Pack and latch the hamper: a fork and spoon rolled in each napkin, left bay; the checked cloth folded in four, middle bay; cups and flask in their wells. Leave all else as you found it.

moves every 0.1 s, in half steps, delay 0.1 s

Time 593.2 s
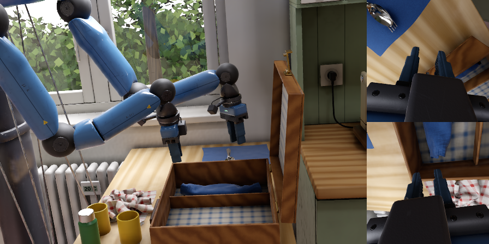C517 R483634594508598520491521403022e404599560 L533636628509600499551495414030e451593644

L490512551498464504500
L490512549498464504500
L492514549500466506500
L492516547500466506500
L492520547498466504500
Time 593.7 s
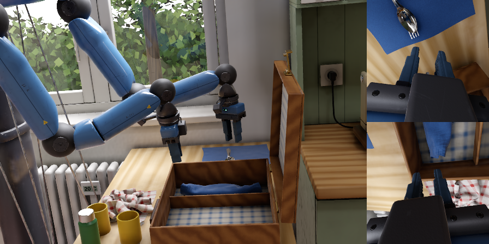C517 R483634594508598520491521403022e404599560 L531639642504600500577496436030e450594650

L490522549500466504500
L490524551500466504500
L492528551500464504500
L492534553500464502500
L491542557500466500500
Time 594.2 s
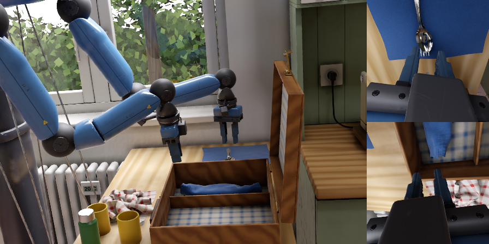C517 R483634594508598520491521403022e404599560 L529646656500600500594500465030e449594654

L489550557500470500500
L492544543500478500500
L494532527502486500500
L497518512
hold
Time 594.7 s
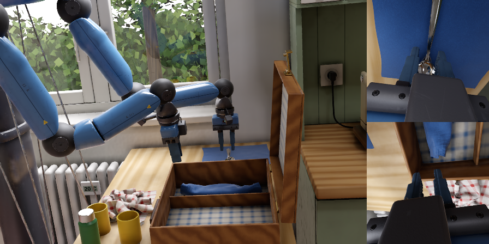C517 R483634594508598520491521403022e404599560 L526658668500600500599500489030e447595658

L500500500500500500500
L500498500
L500500500
L500506500
L502514502
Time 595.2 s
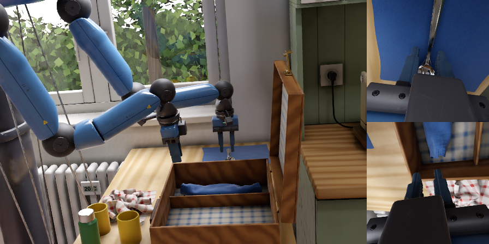C517 R483634594508598520491521403022e404599560 L526659669499600500599501490030e447595659

L502522502
L502528504500500498500
L502524504
L502516502
L502508500
